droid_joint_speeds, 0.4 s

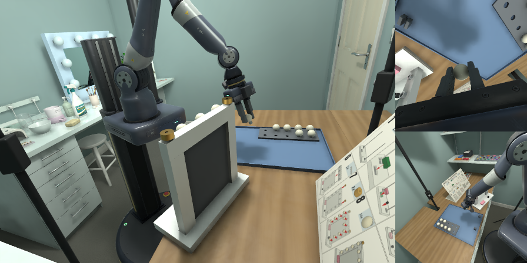R joints -29 36 103 -17 25 -128, 472 194 160, 31 3 -95, 13 99 7, 28. Torso joints 580. Base. Camera 843 -413 454, -66 62 -43, 72 68 -12

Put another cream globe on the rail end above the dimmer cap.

[0.54, -0.49, 0.78, -0.47, -0.93, -0.06, 1.00, 0.000, 0.000, 0.000, 0.000]
